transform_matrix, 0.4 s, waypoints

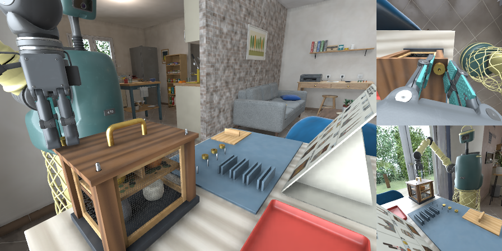R 579 -382 214, 0 -1 -100, -89 46 -1, 33. Base. Camera 970 -546 328, -49 82 -29, 86 50 -3
matrix: -0.461 -0.887 0.004 0.579 -0.887 0.461 -0.009 -0.382 0.007 -0.008 -1.000 0.214; gripper: 0.033
base: 0.000 0.000 0.000

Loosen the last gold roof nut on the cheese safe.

matrix: -0.252 -0.968 0.006 0.579 -0.968 0.252 -0.008 -0.382 0.006 -0.008 -1.000 0.215; gripper: 0.012
